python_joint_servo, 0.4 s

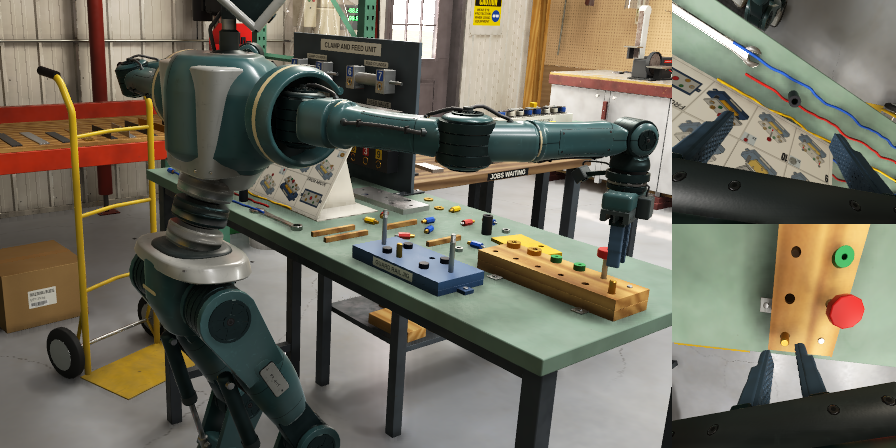R joints 88 73 -88 57 -91 91 -126, 438 -626 105, -1 -1 -100, 94 34 -1, 26. L joints 105 94 -90 134 -79 102 -120, 280 361 173, -1 0 -100, -32 95 0, 110. Torso joints 420. Base. Camera -679 -1328 506, 57 77 -28, 81 -59 3
right.servo_j([1.543, 1.279, -1.535, 0.993, -1.594, 1.581, -2.206])
right.gripper.move(0.026)
left.servo_j([1.841, 1.642, -1.563, 2.342, -1.384, 1.784, -2.095])
left.gripper.move(0.110)
torso.move(0.420)
base.move(0.000, 0.000, 0.000)

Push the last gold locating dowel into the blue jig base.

right.servo_j([1.467, 1.269, -1.546, 0.981, -1.568, 1.500, -2.207])
